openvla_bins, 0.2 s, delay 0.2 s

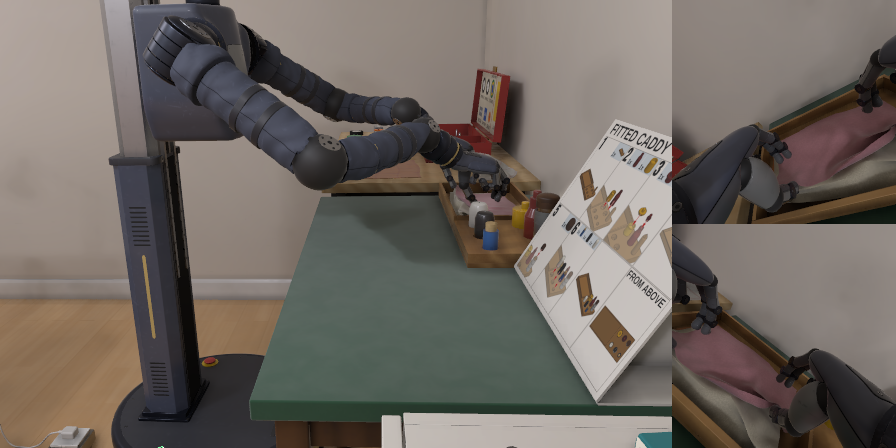R 333 -57 1329, 29 86 42, 94 -34 3, 33, tips 15 23 124, 24 71 126, 6 71 125, -10 41 64, -22 39 59. L 316 -108 1488, 21 96 19, -97 23 -6, 33, tips 15 -23 124, 24 -71 126, 7 -71 125, -10 -41 63, -21 -39 58. Base. Camera 1150, -3 -96 -29

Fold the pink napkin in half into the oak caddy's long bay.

126 128 128 127 128 130 90 128 128 128 128 128 128 128 128 128 128 128 128 128 128 128 128 128 128 128 128 128 93 128 128 128 128 128 128 128 128 128 128 128 129 128 128 128 128 128 128
